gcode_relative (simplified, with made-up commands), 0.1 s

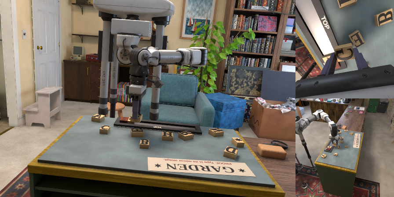R 615 98 838, 1 1 -100, 100 -9 1, 45. Base. Camera 1524 185 1137, -97 -5 -25, -7 99 8

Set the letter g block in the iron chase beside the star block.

G91 G1 X-18.1 Y2.4 Z-2.3 A0.1 B0.0 C1.9 S40.6
